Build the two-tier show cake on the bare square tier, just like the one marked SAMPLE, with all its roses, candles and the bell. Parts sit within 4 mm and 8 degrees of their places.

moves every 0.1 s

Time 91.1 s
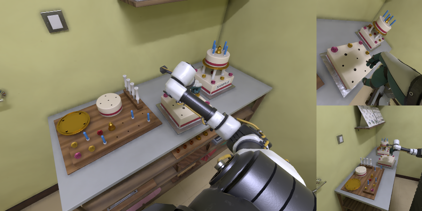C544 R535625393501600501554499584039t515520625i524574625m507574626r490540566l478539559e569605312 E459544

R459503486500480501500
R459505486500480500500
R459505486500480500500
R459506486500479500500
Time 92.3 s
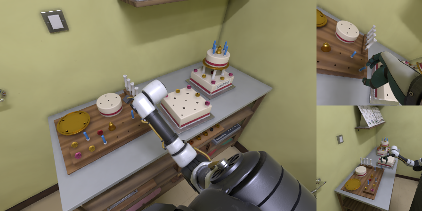C544 R486635379500600501470499595039t515520625i524574625m507574626r490540566l478539559e533626298 E459544

R459511490500480501500
R458511491500479501500
R458512491500479500500
R458512492500479500500
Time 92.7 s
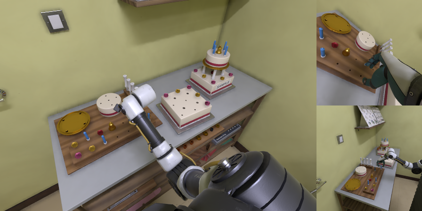C544 R471640377500600501447499585039t515520625i524574625m507574626r490540566l478539559e520627296 E459544

R458513491500480500500
R459513492500480501500
R458513492500480501500
R459513493500480500500
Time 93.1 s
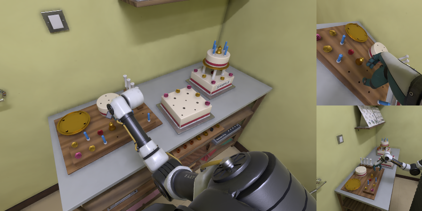C544 R454646374500600500425500566039t515520625i524574625m507574626r490540566l478539559e509625295 E459544

R458514494500480500500
R459515494500480501500
R458515494500480501500
R461515495501481500500
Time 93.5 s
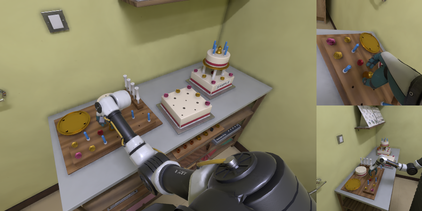C544 R435653372500600499408500538039t515520625i524574625m507574626r490540566l478539559e499619298 E459544

R465515495501483500500
R476511496501488501500
R488505497500494501500
hold
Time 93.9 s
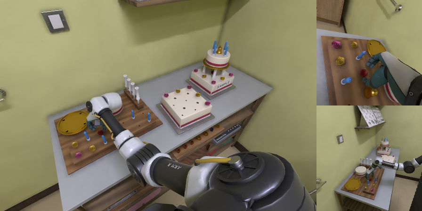C544 R425658371500600500402500521039t515520625i524574625m507574626r490540566l478539559e492613301 E459544

hold
hold
R500498499
hold
hold
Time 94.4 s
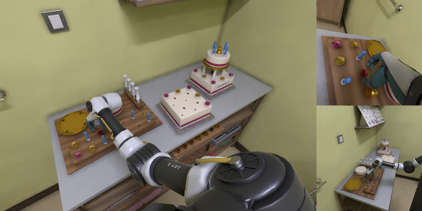C544 R425659371500600500402500521039t515520625i524574625m507574626r490540566l478539559e492613301 E459544

R500506499
R500514499
R500516499
R500512499
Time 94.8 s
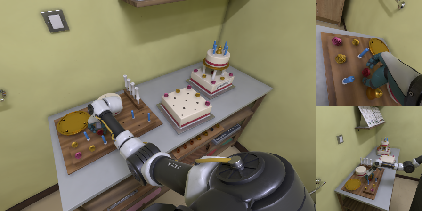C544 R425664371500600499402500521039t515520625i524574625m507574626r490540566l478539559e492612302 E459544

hold
R500501498
hold
Rt500506500i500495500m500494500
hold
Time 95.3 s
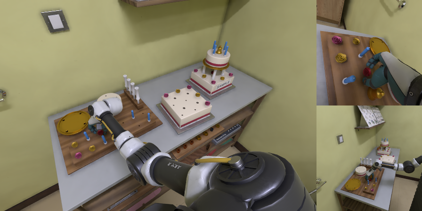C544 R425665371500600500402500521038t515520625i524573625m507573626r490540566l478539559e492612302 E459544

Ri500495500m500494500
Rt500505500i500495500m500494500
Rt500505500i500495500m500494500
Rt500506500i500495500m500494500
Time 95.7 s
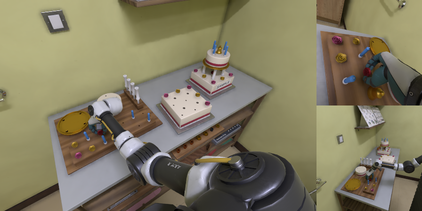C544 R425665371500600500402500521025t515526625i524566625m507564626r490540566l478539559e492612302 E459544

Rt500506500i500495500m500494500
Rt500502500i500497500m500494500
Rt500506498m500498498
Rt501513496i499496498m499496497r500500498l501500498
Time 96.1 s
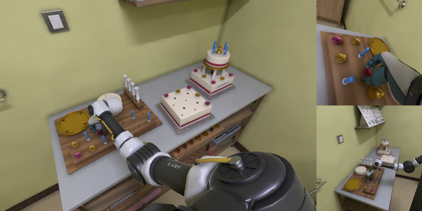C544 R424665371500600500402500521021t515526625i524563626m507561626r490540566l478539559e492612302 E459544

Rt501518495i499494498m499495497r500500497
Rm499493497l501501497
R500497499i499493498m500493497r500500497
R500489499i499492498r500500497l501500498
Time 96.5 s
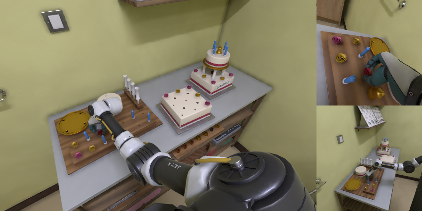C544 R425665371500600500402500521019t515528624i524564626m506561625r490540563l479540556e492612302 E459544

R500478499r500500497l500500498
R501463499
R503451500500502500500r500500497l500500498
R508444502500504500500
